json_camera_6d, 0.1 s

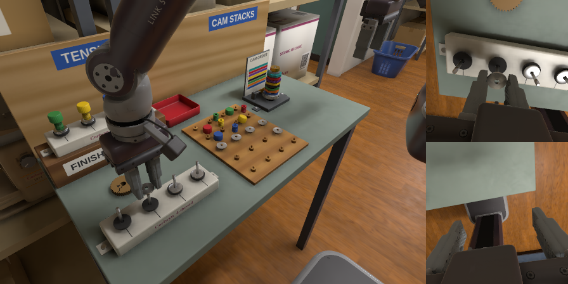R 421 -252 715, 0 79 62, 74 -42 53, 94. L -122 78 480, 0 79 62, 75 -41 52, 27. Base. Camera 454, 1 -78 -62
{"right": {"position": [0.421, -0.252, 0.715], "rotation": [-0.675, -0.459, 0.578, 0.738, -0.415, 0.532], "gripper": 0.094}, "left": {"position": [-0.122, 0.078, 0.480], "rotation": [-0.662, -0.464, 0.588, 0.749, -0.407, 0.523], "gripper": 0.027}, "base": [0.000, 0.000, 0.000]}

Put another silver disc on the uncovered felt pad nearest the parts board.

{"right": {"position": [0.421, -0.252, 0.715], "rotation": [-0.675, -0.460, 0.577, 0.738, -0.414, 0.533], "gripper": 0.094}, "left": {"position": [-0.122, 0.082, 0.483], "rotation": [-0.662, -0.463, 0.589, 0.749, -0.407, 0.522], "gripper": 0.020}, "base": [0.000, 0.000, 0.000]}
